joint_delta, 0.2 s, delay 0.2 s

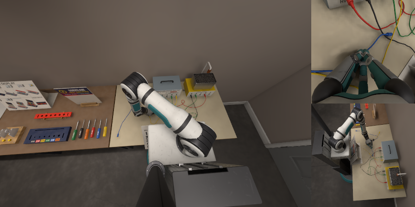R joints -48 71 104 114 -44 102, 421 161 822, 32 -59 -74, -95 -24 -21, 1, tips 0 -9 151, 8 -3 151, 6 7 151, -4 7 151, -7 -2 151. Torso joints 866. Base. Camera 5 185 1792, 45 -3 -89, -7 -100 0

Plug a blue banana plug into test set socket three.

R437503484574492486512t500520489i476508487m484480487r514479487l524507487 B500500500
